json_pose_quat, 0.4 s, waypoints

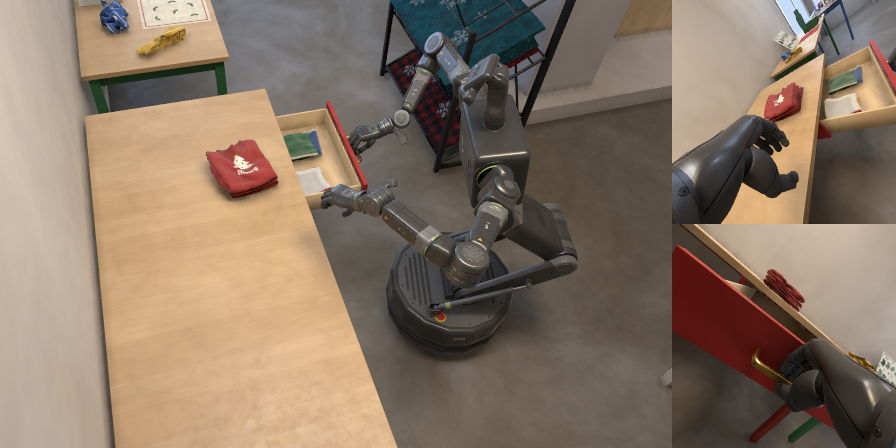R 439 -302 688, 47 13 -88, 84 24 48, 0, tips 16 40 122, 22 50 122, 5 50 122, -12 53 120, -27 57 109. L 535 187 934, 18 -16 -97, -71 66 -24, 40, tips 15 -20 124, 21 -74 125, 4 -74 125, -13 -75 122, -28 -77 109. Base. Camera 661 1394 2383, -6 -62 -78, -100 3 6
{"right": {"position": [0.439, -0.302, 0.688], "rotation": [0.151, 0.584, 0.773, 0.198], "gripper": 0.000, "thumb": [0.016, 0.040, 0.122], "index": [0.022, 0.050, 0.122], "middle": [0.005, 0.050, 0.122], "ring": [-0.012, 0.053, 0.120], "little": [-0.027, 0.057, 0.109]}, "left": {"position": [0.535, 0.187, 0.934], "rotation": [0.050, -0.397, 0.909, -0.113], "gripper": 0.040, "thumb": [0.015, -0.020, 0.124], "index": [0.021, -0.074, 0.125], "middle": [0.004, -0.074, 0.125], "ring": [-0.013, -0.075, 0.122], "little": [-0.028, -0.077, 0.109]}, "base": [0.000, 0.000, 0.000]}

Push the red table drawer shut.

{"right": {"position": [0.477, -0.292, 0.694], "rotation": [0.152, 0.584, 0.772, 0.199], "thumb": [0.020, 0.070, 0.106], "index": [0.020, 0.040, 0.117], "middle": [0.005, 0.049, 0.120], "ring": [-0.012, 0.051, 0.119], "little": [-0.027, 0.056, 0.109]}, "left": {"position": [0.535, 0.187, 0.933], "thumb": [0.015, -0.019, 0.124], "middle": [0.004, -0.075, 0.125]}}
